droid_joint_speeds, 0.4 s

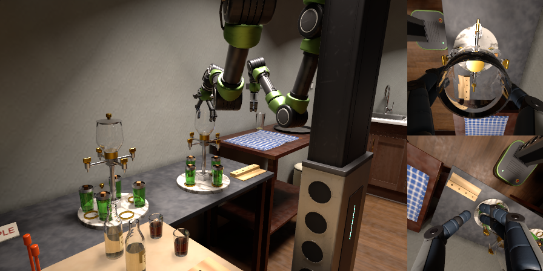R joints 19 9 125 -23 -99 -155, 475 -398 405, 0 0 -100, -58 82 0, 15, tips 0 -16 145, 12 16 147, -12 15 147. L joints -40 38 73 -23 -78 -145, 607 -164 365, -1 0 -100, 100 -6 -1, 90, tips 0 53 145, 12 -54 147, -12 -54 147. Torso joints 841. Base. Camera -383 845 608, 68 -69 -23, -71 -71 2

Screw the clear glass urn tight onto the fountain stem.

[0.00, 0.00, 0.00, 0.00, 0.00, 0.00, 0.89, 0.000, 0.000, 0.000, 0.000, 0.000, 0.000, 0.000, 0.000, 0.000, 0.05, -0.02, 0.04, 0.35, 0.08, -0.54, 0.41, 0.000, 0.024, 0.005, 0.000, -0.018, 0.002, 0.000, -0.018, 0.002, 0.000, 0.000, 0.000, 0.000]
